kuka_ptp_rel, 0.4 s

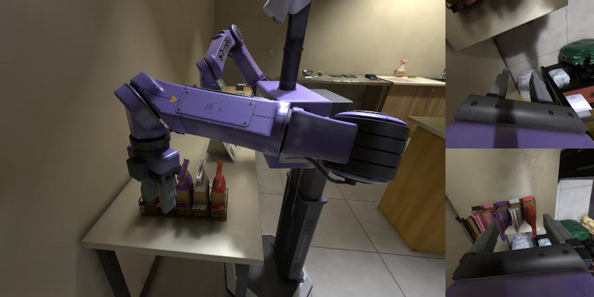R joints 146 4 68 102 -11 -84 18, 334 72 1143, 0 0 -100, -99 11 0, 94. L joints 170 69 21 104 -29 -116 111, 439 421 1137, 1 0 -100, -78 62 0, 44. Torso joints 786. Base. Camera 330 764 1440, -5 -88 -47, -100 5 2

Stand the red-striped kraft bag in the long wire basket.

END
